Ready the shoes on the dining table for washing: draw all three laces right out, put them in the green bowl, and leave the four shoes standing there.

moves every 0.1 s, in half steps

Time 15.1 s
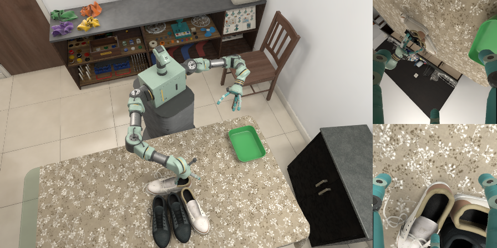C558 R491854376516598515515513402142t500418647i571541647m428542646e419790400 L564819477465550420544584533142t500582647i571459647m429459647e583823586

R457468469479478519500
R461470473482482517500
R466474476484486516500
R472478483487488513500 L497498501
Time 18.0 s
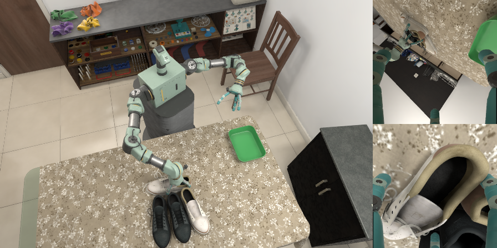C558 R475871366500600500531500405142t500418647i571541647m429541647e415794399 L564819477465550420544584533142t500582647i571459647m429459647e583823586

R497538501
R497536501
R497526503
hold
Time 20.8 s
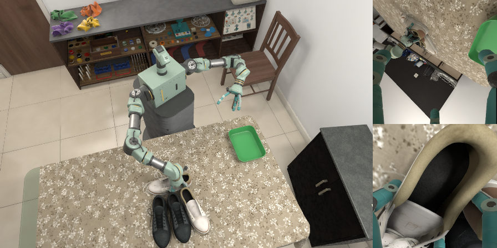C558 R475877366500600500531500405089t500436646i540532650m470529645e415798399 L564819477465549420544584533142t500582647i571459647m429459647e583823586

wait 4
R498494499e513492500 L497494501
R498484499e512484502 L497484501e500488494
R498472499e510472501 L497472501e502476494
R499458502e508462501 L497460501e502464494
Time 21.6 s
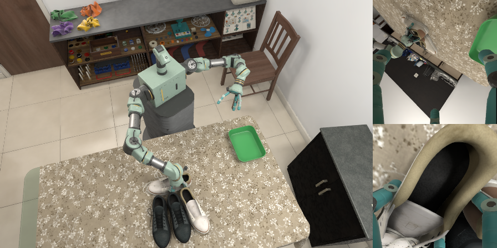C558 R475876366500600500531500405088t500436646i540532650m471530645e415796399 L564818477465550420544584533142t500582647i571459647m429459647e583821586

R499444502e508452501 L497448501e502454492
R499428502e508442501 L497436501e503446490
R499426502e508440501 L497432501e503442490
R497426501e508438501 L497432501e503442490
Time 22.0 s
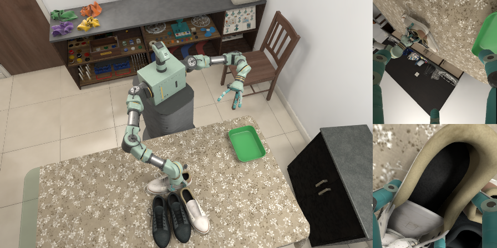C558 R475867366500600500531500405088t500436646i539532650m471530645e415788399 L564809477465550420544584533142t500582647i571459647m429459647e583814586

R497436503e508444501 L499438504e501446492
R497438503e511444499 L499440504e502446494
R497442503e511448499 L499444504e502448494
R499446502499500502500e511452499 L497448501e502452494
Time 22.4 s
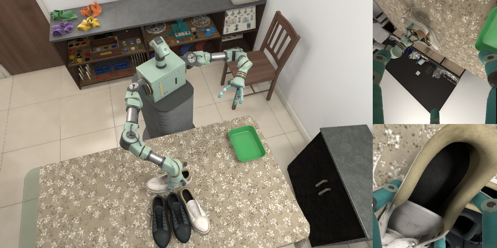C558 R475859366500600500531500405088t500436646i539532650m471530645e415780399 L564800477465550420544584533142t500582647i571459647m429459647e583805586

R499442502e511450499 L497444501e502450492
R499442502e511448499 L497444501e501448492
R497436501e511442499 L497438501e502444492
R497436503e508442501 L497440503e502444492
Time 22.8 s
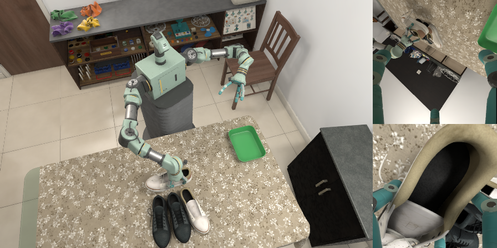C558 R475851366500600500531500405088t500436646i539532650m471530645e415772399 L564792477465550420544584533142t500582647i571459647m429459647e583797586

R497440503e508448501 L497444503e502448492
R499446504e508454501 L497448503e502454492
R497450501e511456499 L499452502e501458492
R499444502e511450499 L499446502e501452492
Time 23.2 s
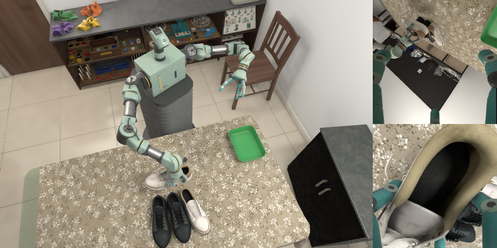C558 R475843366500600500531500405088t500436646i539532650m471530645e415764399 L564785477465550420544584533142t500582647i571459647m429459647e583789586

R497436501e511442499 L499438502e501444492
R499432504e511438499 L497436501e502438494
R497434503e510440501 L497436503e501438492
R497436503e511442499 L497440503e502442494
